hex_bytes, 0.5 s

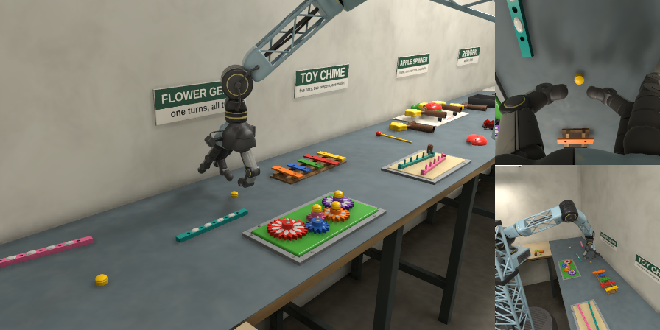R -35 431 1077, -2 100 2, -66 -3 75, 31, tips 0 -28 158, 30 120 161, 0 26 160, -30 124 157. Base. Camera 478, 0 33 94, 100 0 0

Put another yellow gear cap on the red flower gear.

80080C8BF80B7F2804CB78008008008007E4818800800800800800800800800800
